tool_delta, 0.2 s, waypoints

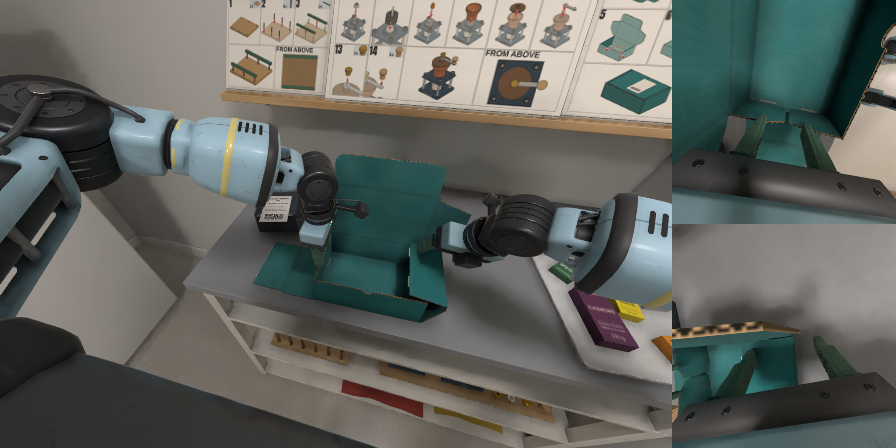R 237 423 350, -17 87 47, 96 25 -11, 79. L -31 433 363, 2 100 5, -25 5 -97, 48. Base. Head 14 44. Camera 517, 0 69 73, 100 0 0

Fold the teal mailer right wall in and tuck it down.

R498477511500499500490 L499501519500500500501 B500500500 E499500
